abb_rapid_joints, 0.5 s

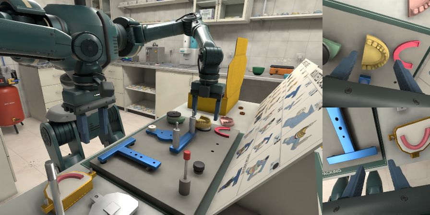R joints 94 61 -102 131 -94 82 71, 335 -217 99, 0 0 -100, -1 -100 0, 45. L joints 105 27 -123 90 -75 65 146, 498 142 73, 0 0 -100, 100 2 0, 72. Torso joints 466. Base. Camera 696 -471 317, -51 79 -33, 84 54 2
T_ROB_R: MoveAbsJ [93.9,61.0,-102.0,131.3,-94.0,82.3,70.6], vmax, fine, tool0;
T_ROB_R: g_MoveTo 45.4;
T_ROB_L: MoveAbsJ [104.9,27.2,-122.8,89.7,-75.2,65.0,146.3], vmax, fine, tool0;
T_ROB_L: g_MoveTo 71.7;
Set_torso [465.7];
Set_base [0.0,0.0,0.0];

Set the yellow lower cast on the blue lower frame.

T_ROB_R: MoveAbsJ [93.9,61.0,-102.0,131.3,-94.0,82.4,70.6], vmax, fine, tool0;
T_ROB_L: MoveAbsJ [101.8,26.4,-123.8,88.4,-77.2,62.3,146.7], vmax, fine, tool0;
Set_base [-0.2,0.1,0.0];
